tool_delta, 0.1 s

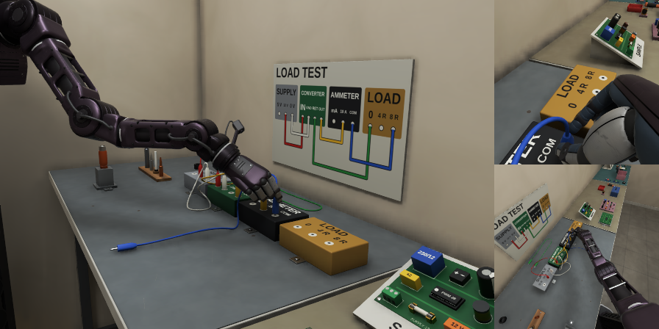R 57 250 826, 53 78 33, 54 -1 -84, 7, tips 14 26 104, 13 53 106, 5 38 53, -9 35 47, -18 35 43. Base. Camera 337, 0 21 98, 100 0 0

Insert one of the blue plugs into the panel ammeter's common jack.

R505500496501480501500t500501500i500499500m500499504r500499503l500499503 B500500500
